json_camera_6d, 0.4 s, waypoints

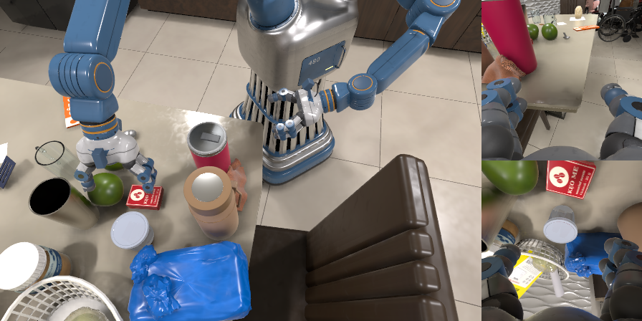R -250 43 574, 1 81 58, 100 -4 5, 100, tips 0 -62 116, 15 60 118, -15 61 118. L 101 -127 762, -95 22 21, -9 -86 50, 94, tips 0 59 116, 15 -57 118, -15 -57 117. Camera 682, -4 -49 -87
{"right": {"position": [-0.250, 0.043, 0.574], "rotation": [-0.067, -0.579, 0.812, 0.998, -0.044, 0.051], "gripper": 0.100, "thumb": [0.000, -0.062, 0.116], "index": [0.015, 0.060, 0.118], "middle": [-0.015, 0.061, 0.118]}, "left": {"position": [0.101, -0.127, 0.762], "rotation": [-0.294, -0.454, -0.841, -0.088, -0.864, 0.496], "gripper": 0.094, "thumb": [0.000, 0.059, 0.116], "index": [0.015, -0.057, 0.118], "middle": [-0.015, -0.057, 0.117]}}

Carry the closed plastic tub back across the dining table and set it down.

{"right": {"position": [-0.250, 0.034, 0.569], "rotation": [-0.067, -0.582, 0.811, 0.998, -0.047, 0.049], "gripper": 0.100, "thumb": [0.000, -0.062, 0.116], "index": [0.015, 0.061, 0.118], "middle": [-0.015, 0.061, 0.118]}, "left": {"position": [0.101, -0.127, 0.762], "rotation": [-0.295, -0.453, -0.841, -0.088, -0.864, 0.496], "gripper": 0.095, "thumb": [0.000, 0.059, 0.116], "index": [0.015, -0.057, 0.118], "middle": [-0.015, -0.058, 0.117]}}
